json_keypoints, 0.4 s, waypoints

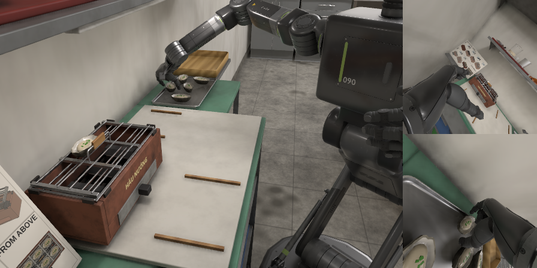R 158 -786 879, -47 -16 -87, 32 -95 0, 47, tips 15 4 124, 15 89 126, 6 44 74, -10 40 66, -21 39 60. L 445 199 1204, 8 -97 -23, -99 -10 7, 96, tips 15 12 123, 21 -106 124, 4 -106 125, -13 -107 122, -28 -104 102. Base. Camera 917 360 1397, -55 -68 -49, -77 63 -1
{"right": {"points": [215.1, -766.7, 982.9, 147.5, -753.8, 879.0, 168.9, -817.5, 878.9], "thumb": [14.9, 4.2, 124.1], "index": [14.9, 89.1, 125.8], "middle": [6.1, 43.7, 74.2], "ring": [-9.9, 40.1, 66.1], "little": [-21.2, 39.2, 59.5]}, "left": {"points": [435.3, 315.2, 1231.8, 387.6, 193.1, 1208.0, 502.7, 204.9, 1199.5], "thumb": [15.0, 12.0, 123.1], "index": [21.1, -105.7, 124.2], "middle": [4.0, -106.2, 125.3], "ring": [-12.6, -106.9, 121.5], "little": [-28.2, -104.4, 102.2]}, "base": [0.0, 0.0, 0.000]}

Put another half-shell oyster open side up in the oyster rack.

{"right": {"points": [215.3, -767.1, 981.6, 149.3, -758.3, 877.5, 167.8, -813.7, 877.5], "thumb": [14.9, 11.2, 124.1], "index": [14.9, 84.8, 125.6], "middle": [6.1, 43.7, 74.3], "ring": [-10.2, 40.2, 66.6], "little": [-20.9, 39.1, 59.8]}, "left": {"points": [435.5, 315.3, 1231.8, 387.8, 193.1, 1208.0, 502.9, 205.0, 1199.4]}}
